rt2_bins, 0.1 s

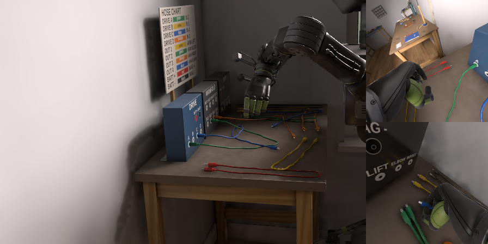R 472 -274 8, 18 4 -98, 19 -98 0, 0, tips 18 34 106, 19 56 108, 6 44 65, -10 41 57, -21 40 52. L 399 282 137, 24 0 -97, 1 -100 0, 9, tips 18 -30 107, 18 -64 108, 7 -43 74, -10 -40 66, -21 -39 59. Base. Camera 142 1651 504, 32 -91 -26, -95 -31 -7

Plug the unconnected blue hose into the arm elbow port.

0 134 125 134 130 130 120 255 128 128 128 128 128 128 128 129 127 128 128 128 128 128 128 128 128 128 128 128 128 231 128 128 128 128 128 128 128 128 128 128 128 128 128 128 128 128 128 128
